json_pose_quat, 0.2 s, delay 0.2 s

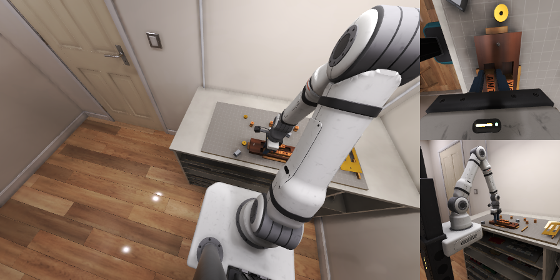R 422 -30 902, 0 0 -100, 100 1 0, 28. Base. Camera -9 168 1574, 52 14 -84, 26 -97 0
{"arm": {"position": [0.422, -0.030, 0.902], "rotation": [0.002, -0.704, -0.710, -0.001], "gripper": 0.028}, "base": [0.000, 0.000, 0.000]}

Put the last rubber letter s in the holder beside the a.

{"arm": {"position": [0.422, -0.030, 0.906], "rotation": [0.002, -0.705, -0.710, -0.001], "gripper": 0.026}}
